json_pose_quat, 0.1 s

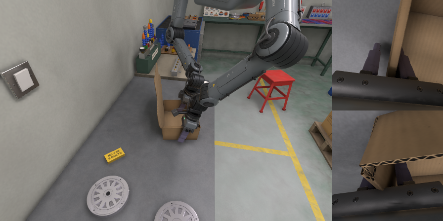R 241 29 24, 23 -29 -93, 59 80 -11, 30. L 375 230 26, 35 -9 -93, -51 -85 -11, 30. Base. Camera 750 712 671, -41 -67 -62, -86 52 0
{"right": {"position": [0.241, 0.029, 0.024], "rotation": [0.155, 0.295, 0.937, -0.106], "gripper": 0.030}, "left": {"position": [0.375, 0.230, 0.026], "rotation": [0.006, -0.945, 0.271, -0.185], "gripper": 0.030}, "base": [0.000, 0.000, 0.000]}

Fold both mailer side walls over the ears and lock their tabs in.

{"right": {"position": [0.239, 0.022, 0.011], "rotation": [0.163, 0.298, 0.933, -0.123], "gripper": 0.029}, "left": {"position": [0.383, 0.239, 0.011], "rotation": [0.018, -0.941, 0.270, -0.204], "gripper": 0.029}}
